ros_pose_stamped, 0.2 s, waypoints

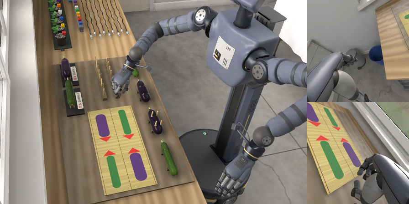R 549 -203 858, 11 5 -99, 91 40 12, 5, tips 17 33 106, 18 62 108, 6 43 74, -10 40 66, -21 39 59. L 429 510 973, 0 0 -100, -97 -22 0, 96, tips 15 12 123, 21 -106 124, 4 -106 125, -13 -107 122, -28 -104 102. Base. Camera 1068 981 2042, -37 -62 -69, -88 46 6
right_pose: {position: {x: 0.5488, y: -0.2027, z: 0.8577}, orientation: {x: 0.545, y: 0.836, z: 0.048, w: 0.032}}
right_gripper: {position: 0.0050}
right_thumb: {thumb_x: 0.0174, thumb_y: 0.0326, thumb_z: 0.1063}
right_index: {index_x: 0.0181, index_y: 0.0617, index_z: 0.1076}
right_middle: {middle_x: 0.0062, middle_y: 0.0435, middle_z: 0.0741}
right_ring: {ring_x: -0.0099, ring_y: 0.0401, ring_z: 0.0659}
right_little: {little_x: -0.0214, little_y: 0.0387, little_z: 0.0593}
left_pose: {position: {x: 0.4294, y: 0.5103, z: 0.9728}, orientation: {x: -0.782, y: 0.623, z: 0.001, w: 0.001}}
left_gripper: {position: 0.0960}
left_thumb: {thumb_x: 0.0150, thumb_y: 0.0120, thumb_z: 0.1231}
left_index: {index_x: 0.0211, index_y: -0.1057, index_z: 0.1242}
left_middle: {middle_x: 0.0040, middle_y: -0.1062, middle_z: 0.1253}
left_ring: {ring_x: -0.0125, ring_y: -0.1069, ring_z: 0.1215}
left_little: {little_x: -0.0282, little_y: -0.1044, little_z: 0.1022}
base: {forward: 0.0000, left: 0.0000, turn_left: 0.000}

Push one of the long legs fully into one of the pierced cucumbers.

right_pose: {position: {x: 0.5703, y: -0.2441, z: 0.8536}, orientation: {x: 0.610, y: 0.791, z: 0.051, w: 0.028}}
right_gripper: {position: 0.0052}
right_thumb: {thumb_x: 0.0175, thumb_y: 0.0322, thumb_z: 0.1058}
right_index: {index_x: 0.0177, index_y: 0.0611, index_z: 0.1075}
right_middle: {middle_x: 0.0066, middle_y: 0.0431, middle_z: 0.0737}
right_ring: {ring_x: -0.0100, ring_y: 0.0402, ring_z: 0.0659}
right_little: {little_x: -0.0216, little_y: 0.0395, little_z: 0.0589}
left_pose: {position: {x: 0.4296, y: 0.5104, z: 0.9727}, orientation: {x: -0.782, y: 0.623, z: 0.001, w: 0.001}}
